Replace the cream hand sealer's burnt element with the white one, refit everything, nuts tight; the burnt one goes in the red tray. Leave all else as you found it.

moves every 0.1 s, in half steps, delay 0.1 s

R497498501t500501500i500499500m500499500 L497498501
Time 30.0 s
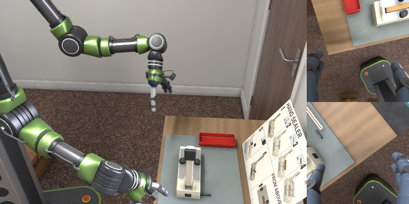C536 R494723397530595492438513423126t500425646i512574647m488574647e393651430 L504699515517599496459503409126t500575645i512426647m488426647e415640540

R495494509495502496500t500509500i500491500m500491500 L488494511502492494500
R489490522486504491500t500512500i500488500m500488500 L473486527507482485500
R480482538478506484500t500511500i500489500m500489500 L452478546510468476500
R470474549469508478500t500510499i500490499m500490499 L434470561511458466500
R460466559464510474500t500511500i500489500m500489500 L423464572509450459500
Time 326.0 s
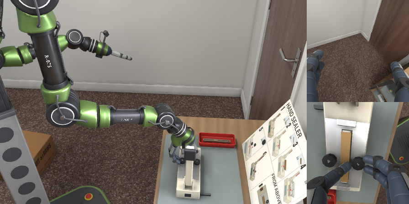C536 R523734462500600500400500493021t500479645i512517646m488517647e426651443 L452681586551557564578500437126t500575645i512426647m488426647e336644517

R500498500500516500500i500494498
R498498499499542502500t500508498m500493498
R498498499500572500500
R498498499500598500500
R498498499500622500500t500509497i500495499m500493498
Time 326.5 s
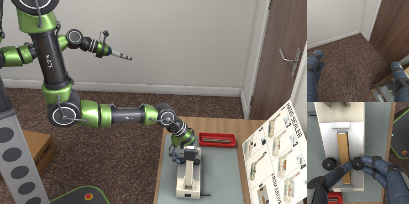C536 R523734462499600500402499518018t500481644i512515645m488516646e428651443 L452681586551557564578500437126t500575645i512426647m488426647e336644517

R498498499498640499500t500510497
R499498497498654499500
R499498497498658499500
R497498497498660499500
R496498499497660501500
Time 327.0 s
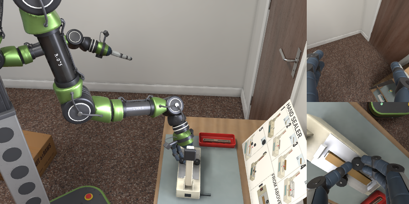C536 R523734462500600502457499591017t500481644i512515646m488516646e441650449 L452681586551557564578500437126t500575645i512426647m488426647e336644517

R496498499497660501500
R496498499497650503500
R496498499499608504500
R496498499499562504500
hold
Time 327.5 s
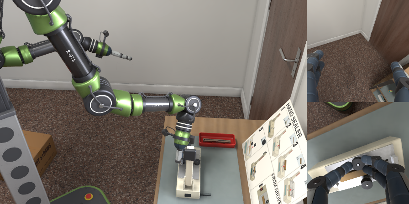C536 R523734462501600500549500587017t500481644i512515646m488516646e455647452 L452681586551557564578500437126t500575645i512426647m488426647e336644517

Ri500494498m500492497
hold
hold
R496498499500496500500t500506498i500495498m500494498
R498498499500484500500t500502500i500499500m500498500
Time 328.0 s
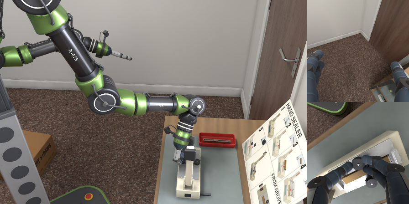C536 R523734462500600500554500584017t500482644i512516646m488517646e456647452 L452681586551557564578500437126t500575645i512426647m488426647e336643517

R498500499500444500500t500499500i500501500m500501500
R498500499500400500500t500498500i500502500m500502500
R497500501500364500500t500498500
R498498499500348500500
R500498500498342499500
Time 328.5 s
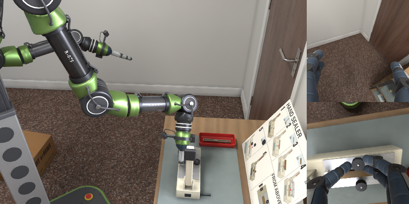C536 R523734462499600501495499600022t500479645i512518646m488519647e446649451 L452681586551557564578500437126t500575645i512426647m488426647e336643517

R501496498499340497500
R500498500499338497500t500500499
R500496500501340496500t500501499
R500496500499354496500
R501496498502372494500
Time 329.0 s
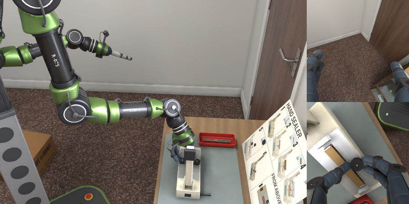C536 R523734462497600500410498543024t500478644i512518646m488519647e430651444 L452681586551557564578500437126t500575645i512426647m488426647e336644517

R502496501502390494500
R504496501502422494500t500503500
hold
hold
hold
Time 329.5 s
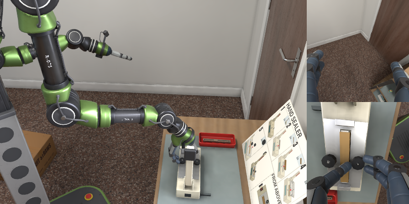C536 R523734463500600500400500494022t500480644i512519646m488519647e426651443 L452681586551557564578500437126t500575645i512426647m488426647e336644517

R499500497500498500500t500499500
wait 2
Rt500501500
Rt500501501i500497500m500497500
R498498499500502500500t500503501
R498498499500504500500t500503501i500501500m500497500
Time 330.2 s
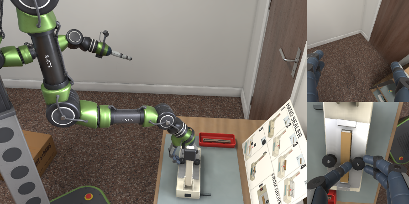C536 R523734462500600500400500493021t500480645i512518646m488518647e426651443 L452681586551557564578500437126t500575645i512426647m488426647e336644517

R498498499500508500500t500501500i500499500
R498500499500516500500t500505498i500495498m500495498
R497500501500542500500t500507497i500493498m500494498
R498500499500572500500t500506497i500495498m500495498
R498498499500598500500t500507497m500495498
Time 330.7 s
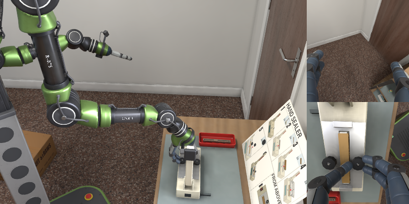C536 R523734462499600500401499512018t500481645i512517646m488515646e427651443 L452681586551557564578500437126t500575645i512426647m488426647e336644517

R498498499500622500500t500508497i500495498m500495498
R499498497501640498500t500510496i500495498m500495498
R499498497499654497500t500511496i500494498m500494498
R497498497498660499500
R496498499498660499500
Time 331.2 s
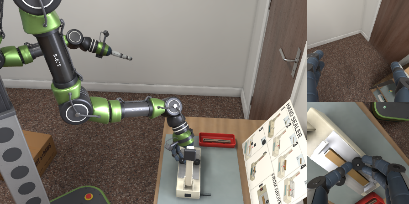C536 R523734462500600502448499585017t500481644i512516646m488515646e438651447 L452681586551557564578500437126t500575645i512426647m488426647e336644517

R496498499497660501500
R496498499497660501500
R496496499497650503500
R496496499499608504500
R496496499499562504500
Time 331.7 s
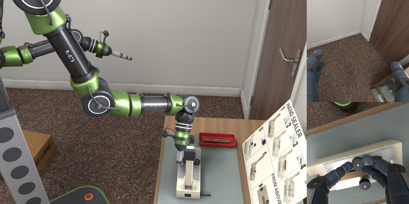C536 R523734462501600500545499589017t500482644i512516646m488515646e454647452 L452681586551557564578500437126t500575645i512426647m488426647e336644517

Rt500508498i500495499m500495498
Rt500506499i500496499m500496499
Ri500495499
Rm500495498
Rt500504499i500496499m500496499
R497498501500496500500t500501500i500499500m500499500
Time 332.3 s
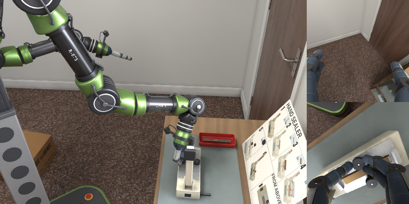C536 R523734462500600500554500584018t500482645i512517646m488516646e456647452 L452681586551557564578500437126t500575645i512426647m488426647e336643517

R498498499500482500500t500499500i500501500m500501500
R498500499500440500500t500498500i500502500m500502500
R498500499500396500500i500502500m500502500
R500500500500362500500t500498500m500502500
R498498499500346500500
